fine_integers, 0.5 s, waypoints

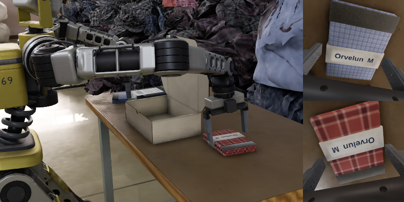R 549 -250 42, 8 -7 -99, 99 -8 9, 110. L 443 382 42, 9 5 -99, 34 94 8, 110. Base. Camera -71 -1190 483, 35 89 -29, 93 -38 -4
54907,-24985,4194,22293,20594,196,11000,44340,38224,4201,5364,30166,1050,11000,0,0,0

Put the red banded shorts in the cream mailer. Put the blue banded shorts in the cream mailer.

56368,-25106,3338,22302,20599,162,11000,44810,39668,3236,5351,30157,1037,11000,-68,10,0
